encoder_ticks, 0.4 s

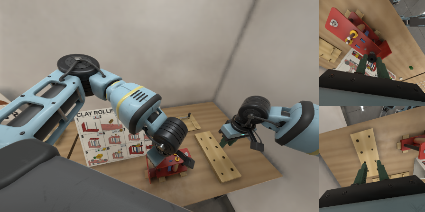R joints 101 40 -91 105 -94 86 -146, 463 -179 181, 1 1 -100, -51 86 1, 28. L joints 116 20 -109 127 -94 83 -12, 317 85 176, 10 17 -98, -87 49 0, 27. Torso joints 486. Base. Camera 135 26 617, 72 24 -65, 31 -95 0
3195,2506,1012,3237,977,3032,385,28,3364,2271,807,3496,979,2992,1906,27,486,0,0,2048

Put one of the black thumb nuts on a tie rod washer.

3195,2506,1012,3236,977,3032,384,28,3353,2269,797,3494,963,2987,1909,16,486,0,0,2048
